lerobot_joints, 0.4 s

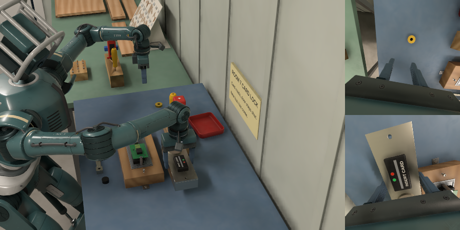R joints 104 19 -107 70 -73 83 -59, 555 -102 925, -1 0 -100, -96 -28 1, 78. L joints 109 80 -95 109 -83 102 -142, 384 408 976, 0 1 -100, 15 -99 -1, 44. Torso joints 323. Base. Camera 622 -1318 1932, -6 83 -55, 100 5 -2
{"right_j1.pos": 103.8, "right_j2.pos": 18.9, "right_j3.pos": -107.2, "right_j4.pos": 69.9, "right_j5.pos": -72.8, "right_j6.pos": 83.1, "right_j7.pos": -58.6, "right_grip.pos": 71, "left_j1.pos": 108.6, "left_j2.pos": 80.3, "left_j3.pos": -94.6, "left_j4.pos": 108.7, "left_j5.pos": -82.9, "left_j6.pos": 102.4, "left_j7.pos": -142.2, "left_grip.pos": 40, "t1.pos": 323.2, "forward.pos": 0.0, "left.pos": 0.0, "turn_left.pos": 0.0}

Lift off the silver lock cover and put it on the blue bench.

{"right_j1.pos": 98.2, "right_j2.pos": 18.0, "right_j3.pos": -108.8, "right_j4.pos": 64.3, "right_j5.pos": -75.5, "right_j6.pos": 79.0, "right_j7.pos": -62.9, "right_grip.pos": 62, "left_j1.pos": 108.7, "left_j2.pos": 80.4, "left_j3.pos": -94.6, "left_j4.pos": 108.7, "left_j5.pos": -82.8, "left_j6.pos": 102.5, "left_j7.pos": -142.2, "left_grip.pos": 40, "t1.pos": 323.0, "forward.pos": -0.1, "left.pos": 0.0, "turn_left.pos": 0.0}
